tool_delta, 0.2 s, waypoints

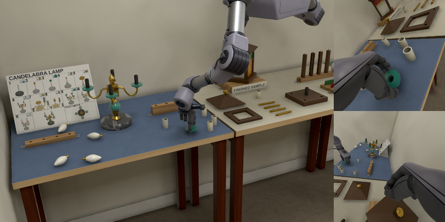R 404 455 2189, -5 94 -33, -100 -5 1, 0, tips 15 41 124, 21 52 125, 5 49 125, -12 41 60, -27 39 55. L 75 804 1635, 1 100 0, -17 0 -99, 51, tips 15 -14 124, 23 -80 125, 5 -79 125, -12 -41 59, -27 -38 54. Base. Camera 831, -2 40 92, 100 5 0

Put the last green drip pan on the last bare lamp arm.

R500501500t501504499i500498499m500500499r500500500l500500500 L482492452500500493485t501490499i500505500m500506499r500499499l500499498 B500500500
